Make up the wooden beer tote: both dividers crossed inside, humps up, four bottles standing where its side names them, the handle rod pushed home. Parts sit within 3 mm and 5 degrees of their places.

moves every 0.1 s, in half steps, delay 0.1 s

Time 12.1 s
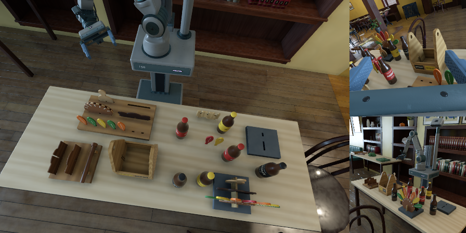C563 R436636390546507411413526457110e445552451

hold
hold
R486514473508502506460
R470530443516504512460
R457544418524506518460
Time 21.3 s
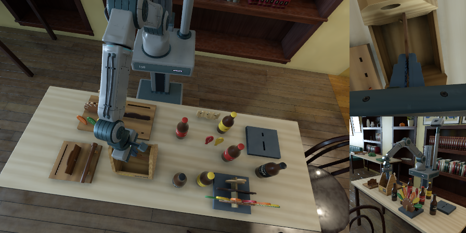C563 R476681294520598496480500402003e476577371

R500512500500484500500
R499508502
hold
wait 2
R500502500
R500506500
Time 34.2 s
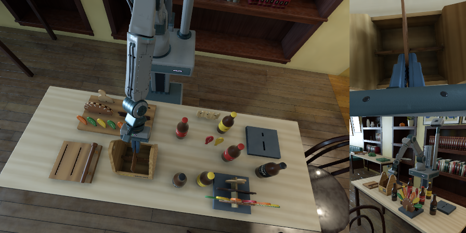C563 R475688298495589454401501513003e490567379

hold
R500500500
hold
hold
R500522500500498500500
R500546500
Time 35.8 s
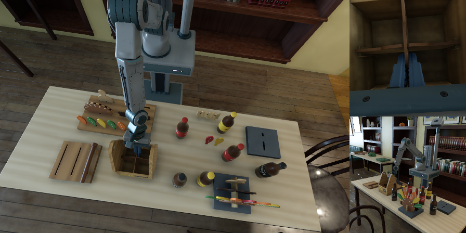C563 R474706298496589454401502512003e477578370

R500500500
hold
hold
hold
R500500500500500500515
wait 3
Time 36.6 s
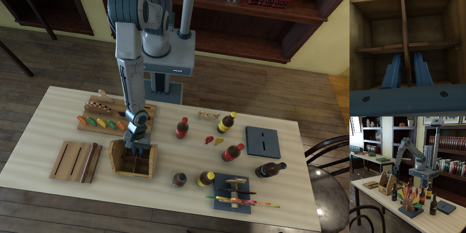C563 R474706298496589454401502512018e477578370

R500490504
R502464514
R503434526
R504410533
R506398529500498500500
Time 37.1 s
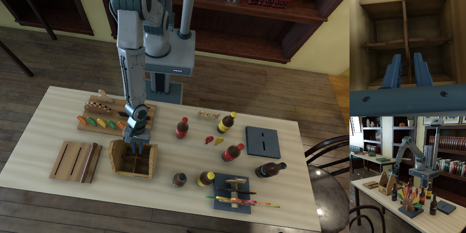C563 R475695302496588454401502512018e481569378

R509390518497496501500
R520392510493492501500
R538398509488486501500
R557416512486482502540
R575446516482480500500
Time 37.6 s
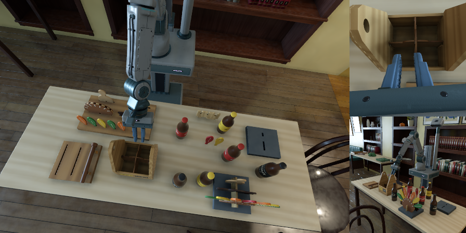C563 R482669306500585447400501503033e490554396

R586472519480478499500
R591486510478474500500e431496514
R597490498476472500500e435512491
R601494475475470497500e438528468
R591494457474472494500e439540451
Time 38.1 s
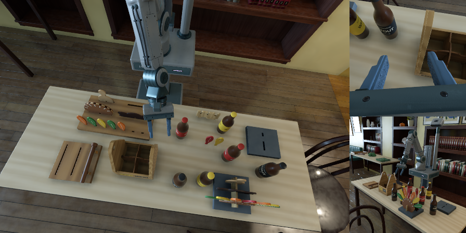C563 R506664307513573433402499481058e476554398

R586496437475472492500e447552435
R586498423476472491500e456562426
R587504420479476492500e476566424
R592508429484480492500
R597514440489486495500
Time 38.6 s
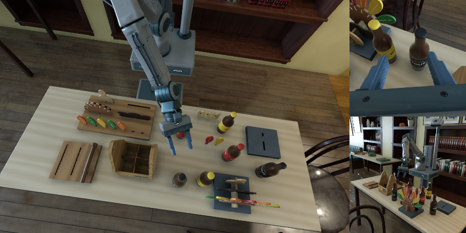C563 R528664290532558425408500460058e468568381

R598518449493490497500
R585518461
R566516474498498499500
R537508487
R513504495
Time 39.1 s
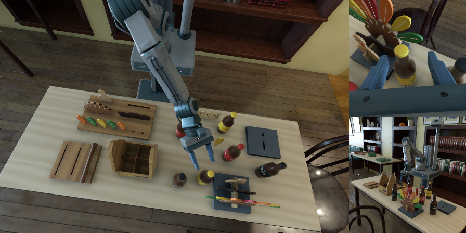C563 R546668281537555425410500456058e479576371

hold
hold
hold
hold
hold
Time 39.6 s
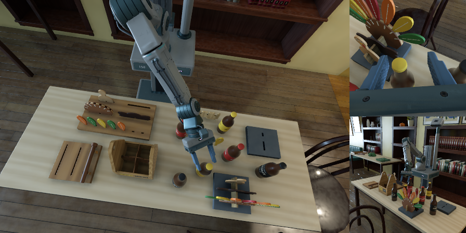C563 R547668281537555425410500456058e479577371

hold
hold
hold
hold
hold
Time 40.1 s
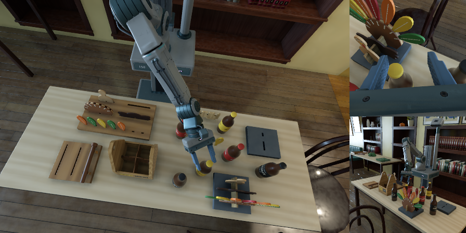C563 R547668281537555425410500456058e479577371

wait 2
R499486515
R498474532
R498474550
R498492555498500499500
R498514541e494492508
R500524524e498506495
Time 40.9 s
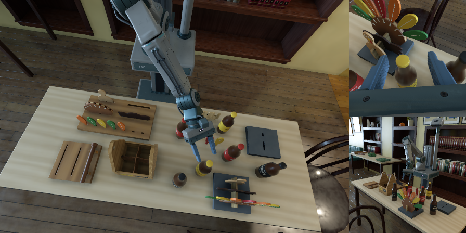C563 R546664290537554424410500456058e477571376

R502520510
hold
hold
hold
hold
R509518486
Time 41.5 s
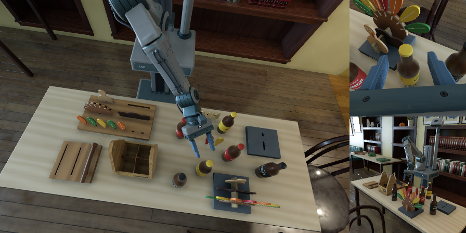C563 R546667292537554424410500456058e477572375

R518538476501500498500
R525552466
R523550462
R518542467
R513536473
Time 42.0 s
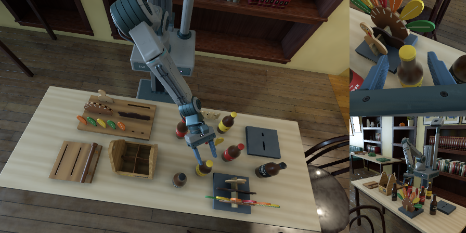C563 R551677285537554425410501456058e480584366

R510520485
R503508495
hold
R499500502500500500460
R500498500500500500460
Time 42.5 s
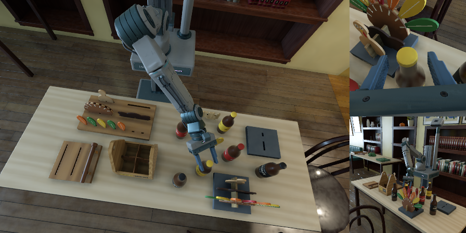C563 R552681282537554425410501456058e481587364

R500498500500500500460
R500498500500500500474
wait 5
R500496500
hold
hold
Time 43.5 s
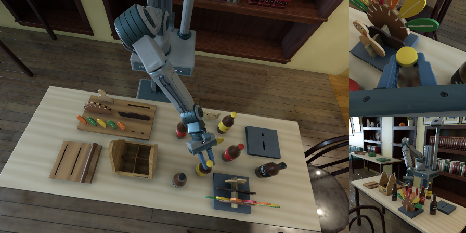C563 R553681282537555425410501456026e481586364

R493468501500502500500
R487438500500504500500
R473408500498508499500
R461398503498512499500
R451392501500516500500
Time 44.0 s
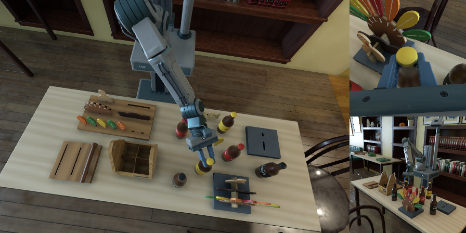C563 R548666282533555423408501461026e482574373

R449388500500516500500e519418580
R451390501498516499500e525426581
R448390502498516499500
R445392504497516501500
R441394507497518501500
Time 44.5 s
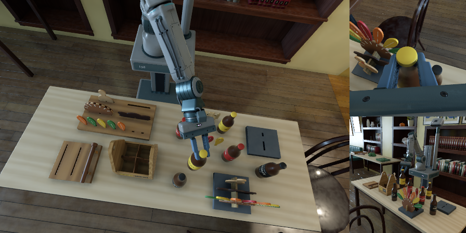C563 R535639283523555420404501473026e488555394

R437406512498518499500
R435414515498516499500
R432430521498516499500
R434444526497514501500
R434458531499514502500
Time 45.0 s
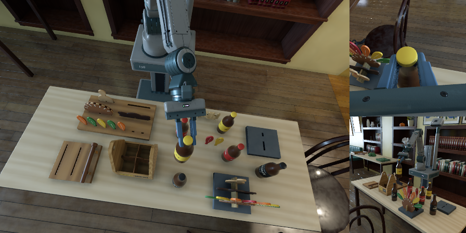C563 R519619288512554417401501487026e496546413

R420472537500514500500
R403484545500516500500
R389494538500518500500e465490536
R382498519500518500500e465494518
R384500493500518500500e472502493
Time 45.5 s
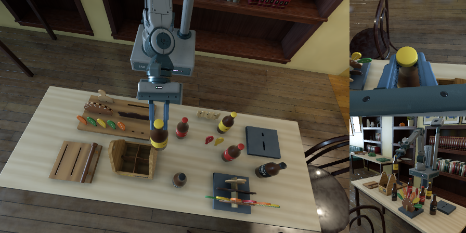C563 R494616296500554416400501501026e490543423

R388500471500516500500
R395510456500516500500
R399526452500518500500
R419554461499520502500
R442578472497520501500
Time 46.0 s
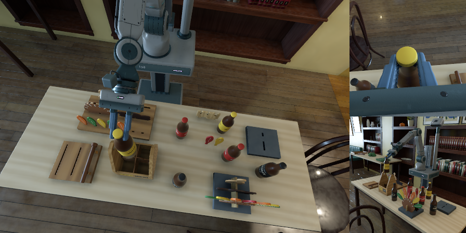C563 R468622287487555418401500516026e482547412

R468594487498516499500e438534439
R488602497499514497500e458536440
R502594501500512500500
R501576503500508500500
R501556503500504500500
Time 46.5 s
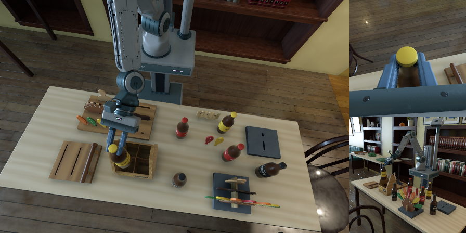C563 R464645284477554419404501528026e471555398

R500542504
R501526503
hold
hold
hold
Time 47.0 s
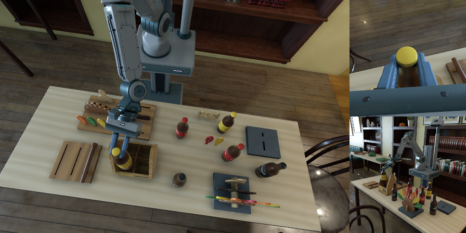C563 R464652285476554419404501529026e468558394

hold
R500510500500502500500
R500522500
R500534500
R499536502
R499542502
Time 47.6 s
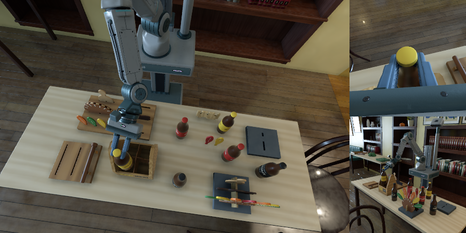C563 R464657284476554420405501530026e466561390

R499548502
R502558501
R501566503
R502562501
R501552503
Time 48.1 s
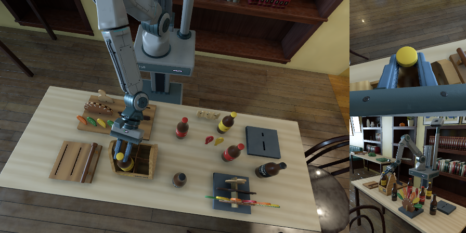C563 R464671285475554420405501530026e460571382

R501536503
R501526503
R499512502
hold
R499502502500500500500
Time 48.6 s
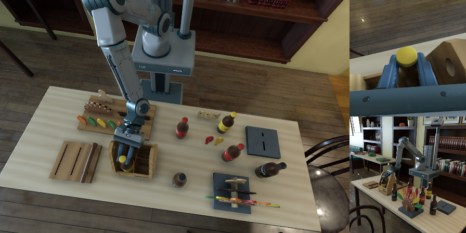C563 R464679285475554419405501530026e458575378

hold
hold
R500496500
R500492500
R498488499
R496486498
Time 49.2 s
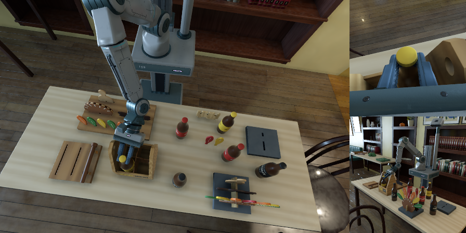C563 R464678285476554420405501530026e459574379

R497494501
R499504502
R501508503
R500506500
R500502500
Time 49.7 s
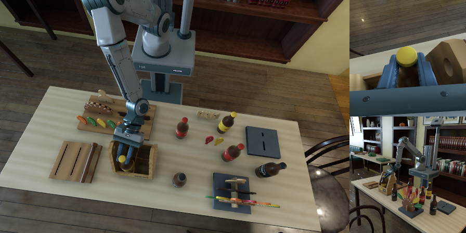C563 R463679285475554420405501530026e458575378

hold
hold
R500498500
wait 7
R500500500500500500510
R500500500500500500509
hold
hold
hold
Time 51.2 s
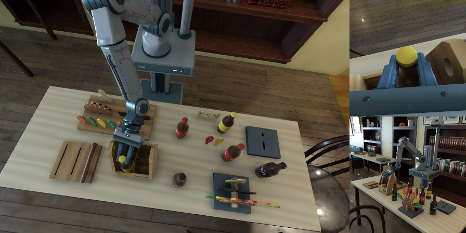C563 R463679285475554420405501530035e458575378

hold
R502496505
R506482525
R512464544
R517438553
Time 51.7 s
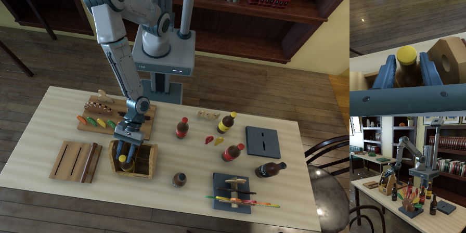C563 R464675289475554420405501530035e459571382

R527422546500498500500
R549416519500490500500
R571422492500484500500
R591436473500480500500
R601450469500478500523
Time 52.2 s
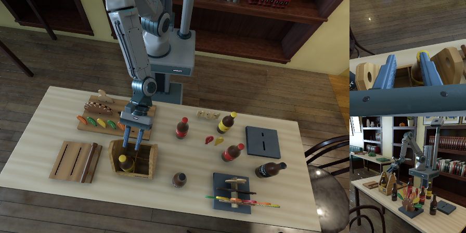C563 R478656292483554417402501521035e469558394

R609470468502478501500
R611488467502480501500
R611512467500480500500
R607532467500478500500
R598550472500478500500
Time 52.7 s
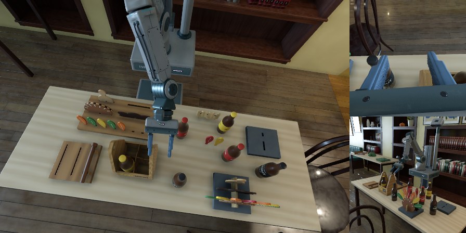C563 R506655284498555416400500502058e477561387

R587560475500480500500
R566560483500484500500
R543548489500488500500
R520526494
hold
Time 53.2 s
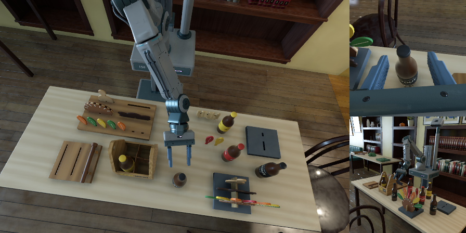C563 R521668280508555417400500490058e478572375

hold
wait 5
R500502500
hold
hold
hold
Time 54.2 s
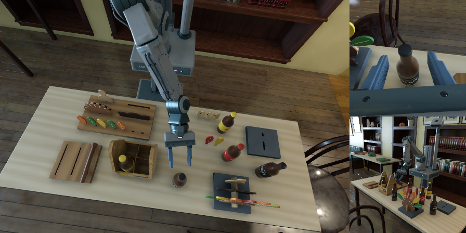C563 R521668280508555417400500490058e478572375

R504516487498498499500
R509534471
R511550459
R511548459
R507542466
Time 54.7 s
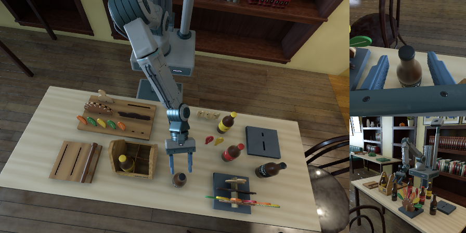C563 R523676273509554416401500489058e478581368

R502532472e509532476
R502518483
R503506495
hold
R499500502501500498460
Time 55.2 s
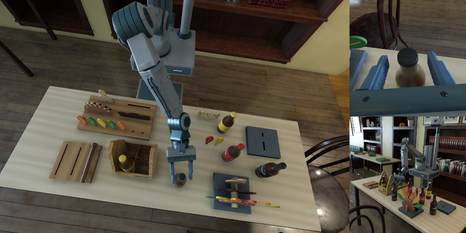C563 R523681269509554416401500489058e479585365

R500500500501500498460
R500500500500500500460
hold
hold
hold
R494474495
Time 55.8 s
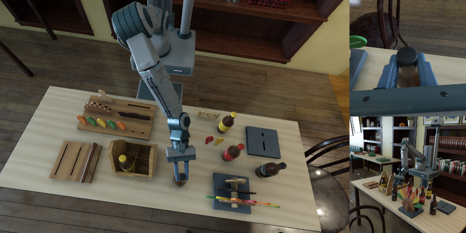C563 R523681269510554417401501489026e479585365

R486448489
R468422474
R453418464
R439416455
R435416455
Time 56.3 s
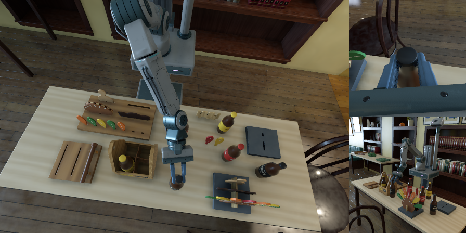C563 R517667263510555417401501489026e478576371

R429418459
R425424462497498501500
R416432471
R407442482
R400460501498500499500
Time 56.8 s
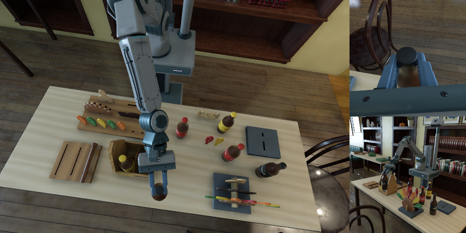C563 R497648254511554417401501488026e473571377

R400480523
R416494555498498499500
R441500581
R480502597498498499500
R506506598e455476562
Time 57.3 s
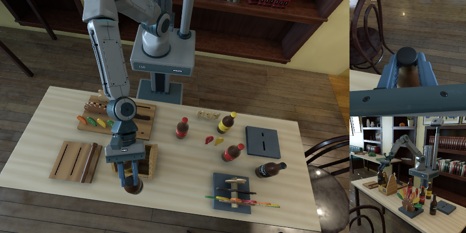C563 R477645266511553416401501487026e452567390

R520510587
R519514567
R511524541
R507528519
R504520506
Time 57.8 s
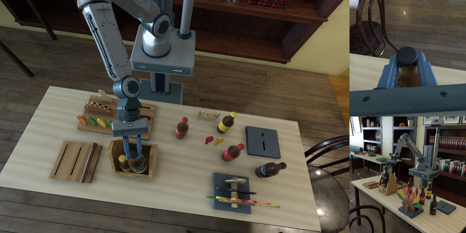C563 R480649282512553416401501487026e446566396

hold
R499498502500498500500
hold
hold
hold
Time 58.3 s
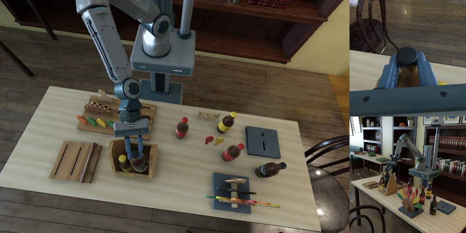C563 R480652283512554417401501486026e445567396

R506508501
R510520503
R508532502
R504536500
R502542501
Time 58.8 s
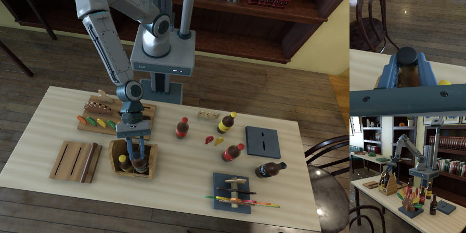C563 R481656283512553416401501486026e443571393

R503550504
R501560503
R501566503
R500562500
R501550503
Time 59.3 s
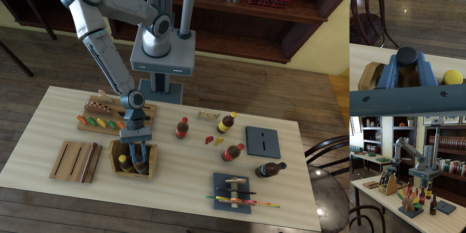C563 R482671283512553416401501486026e437583385

R499534502
R499524502
R499512502
hold
hold
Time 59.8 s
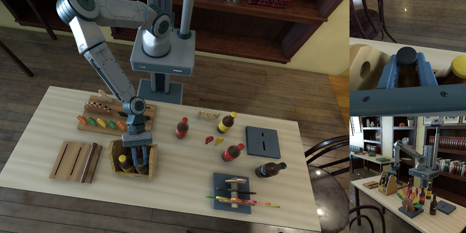C563 R482679283512554416401501486026e434588383

R500500500502500501510
R500500500502500501509
hold
hold
R498490513
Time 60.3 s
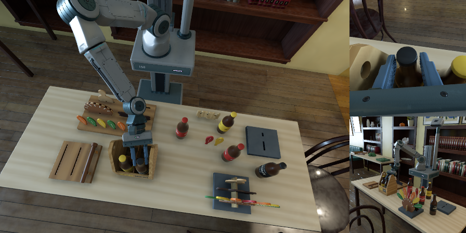C563 R482679283512554417401501486035e435588383

R496472536
R492446554
R490424557e512422568
R498404541e527412573
R506392520498498499500e541414571
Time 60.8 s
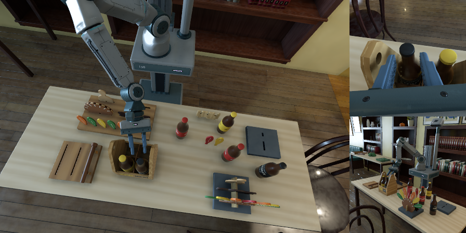C563 R480664293512554417401501486035e437573396

R526394510499494497500e551424560
R553406514498490499500e555434551
R581432526498488499523e552450534
R600464537498486499500e548466516
R610490539500484500500e543478498
